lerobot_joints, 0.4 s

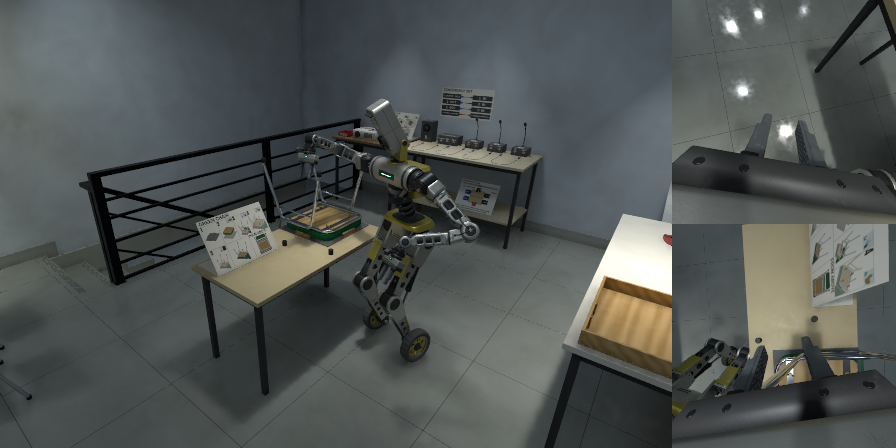R joints 86 97 -61 115 -75 91 -4, 353 -406 1058, 32 18 -93, 44 -90 -2, 48. L joints -22 55 -19 128 -164 56 41, 329 268 720, 52 -7 -85, -14 -99 0, 34. Torso joints 374. Base. Camera 1430 1507 1720, -51 -76 -40, -83 56 0
{"right_j1.pos": 86.0, "right_j2.pos": 97.0, "right_j3.pos": -60.9, "right_j4.pos": 115.5, "right_j5.pos": -75.2, "right_j6.pos": 90.9, "right_j7.pos": -4.4, "right_grip.pos": 44, "left_j1.pos": -22.1, "left_j2.pos": 54.6, "left_j3.pos": -19.3, "left_j4.pos": 128.0, "left_j5.pos": -163.9, "left_j6.pos": 56.0, "left_j7.pos": 41.0, "left_grip.pos": 31, "t1.pos": 373.6, "forward.pos": 0.0, "left.pos": 0.0, "turn_left.pos": 0.0}

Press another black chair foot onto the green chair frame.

{"right_j1.pos": 75.5, "right_j2.pos": 93.3, "right_j3.pos": -70.4, "right_j4.pos": 107.5, "right_j5.pos": -81.5, "right_j6.pos": 74.4, "right_j7.pos": -15.1, "right_grip.pos": 44, "left_j1.pos": -22.1, "left_j2.pos": 54.6, "left_j3.pos": -19.3, "left_j4.pos": 128.0, "left_j5.pos": -163.9, "left_j6.pos": 56.0, "left_j7.pos": 41.0, "left_grip.pos": 31, "t1.pos": 373.6, "forward.pos": 0.0, "left.pos": -0.1, "turn_left.pos": 0.0}
